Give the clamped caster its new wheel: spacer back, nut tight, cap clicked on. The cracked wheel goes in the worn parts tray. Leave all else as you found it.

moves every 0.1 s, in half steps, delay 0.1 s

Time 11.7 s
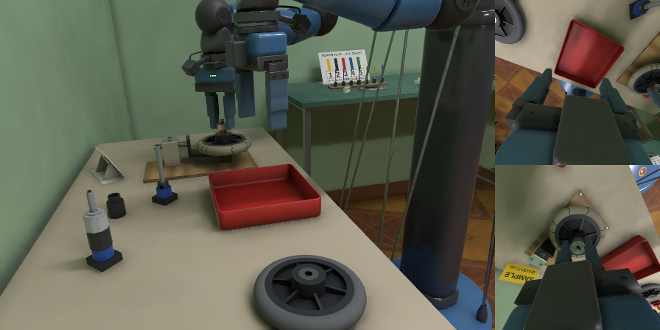C521 R482554454500600500599500484028e544498504 L503538394500600500457500590094e579495413

R500498500498384500500
R500498500500384500500
R500498500500384500500
R500498500500386500500
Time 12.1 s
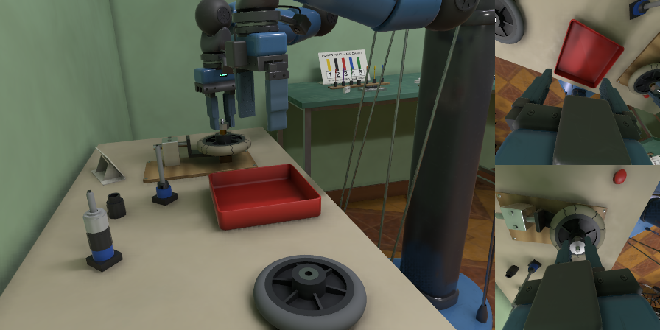C521 R482554454500600500574500567028e544498504 L503538394500600500457500590094e579495413

R500498500500386500500
R500498500500384500500
R500498500500384500500
R500498500500384500500
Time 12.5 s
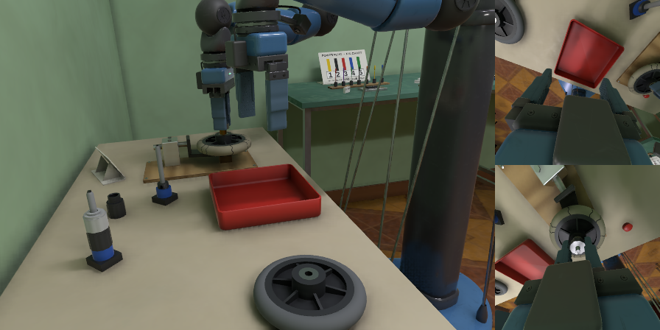C521 R482554454500600500495500600028e544498504 L503538394500600500457500590094e579495413

R500498500500384500500
R500498500500384500500
R500498500500386500500
R500498500500384500500
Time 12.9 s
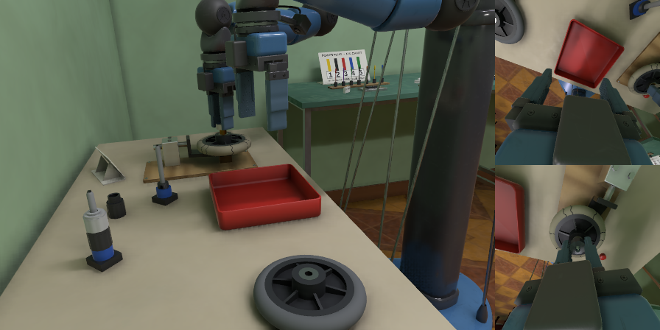C521 R482554454500600500420500559028e544498504 L503538394500600500457500590094e579495413

R500498500500384500500
R500498500500386500500
R500498500500384500500
R498498500500384500500
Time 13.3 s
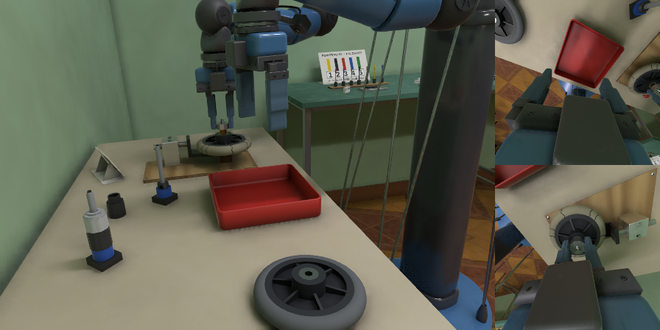C521 R482554454500600500403500476028e544498504 L503538394500600500457500590094e579495413

R498498500500384500500
R498496500500384500500
R498494500500384500500
R498492500500384500500
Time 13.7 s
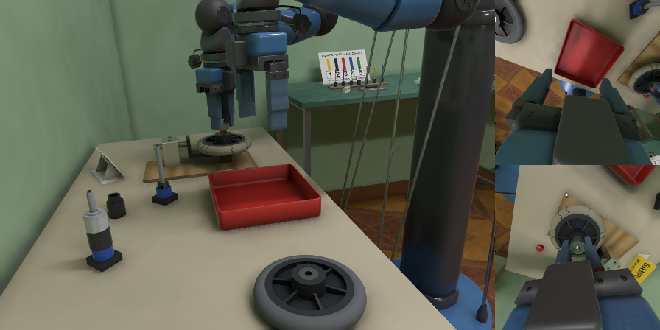C521 R482554454500600500458500409028e544498504 L503538394500600500457500590094e579495413

R498492500500386500500
R498490500500394500500
R498490500500434502500
R498490500500478502500
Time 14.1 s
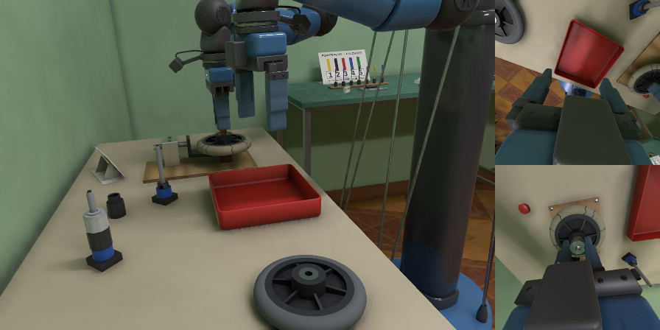C521 R482554454500600500536500407028e544498504 L502538394500600500457500590094e579495413

R498490500500496500500
hold
hold
R498490500498500502511
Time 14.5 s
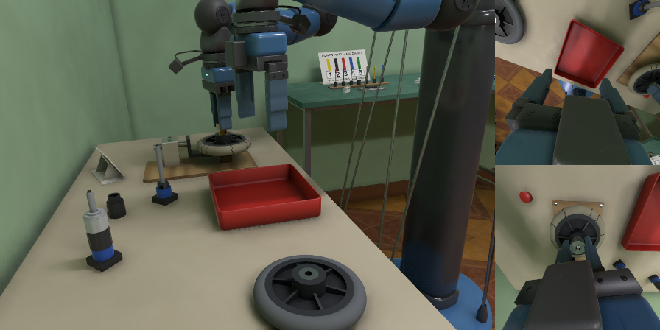C521 R482554454501600500541500409028e544498504 L502538394500600500457500590094e579495413

hold
hold
hold
hold
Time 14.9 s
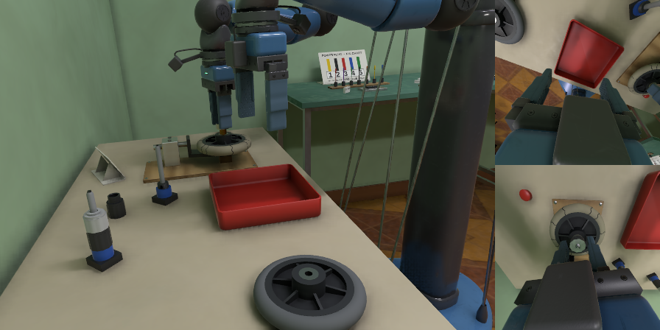C521 R482553454500600499541500409039e544498504 L503537394500600500457500590094e579495413

hold
R500502500500508500500
R500500500500550500500
R502500500500594500500
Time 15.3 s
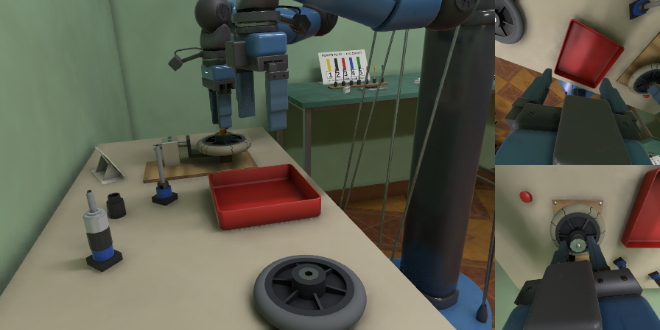C521 R482553454500600499525500403039e544498504 L503538394500600500457500590094e579495413

R502500500500612498500
R500500500500614498500
R500500500502616500500
R500500500502616500500
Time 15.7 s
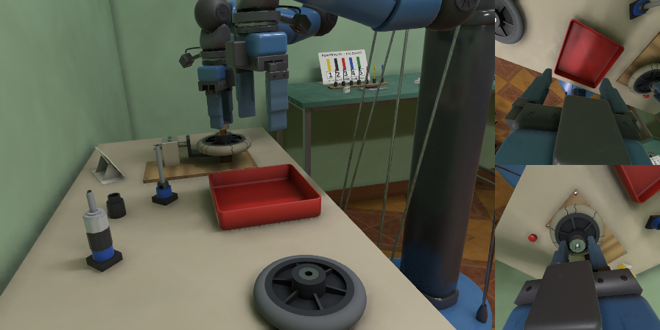C521 R482553454500600500442500419039e544498504 L503538394500600500457500590094e579495413

R500500500500614500500
R500500500500614500500
R500500500500616500500
R500500500500616500500
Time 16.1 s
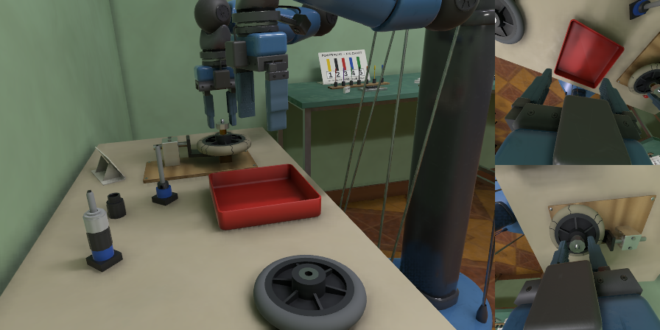C521 R482553454500600500402500482039e544498504 L503538394500600500457500590094e579495413

R502500500500616500500
R502500500500616500500
R500500500500614500500
R500500500500616500500
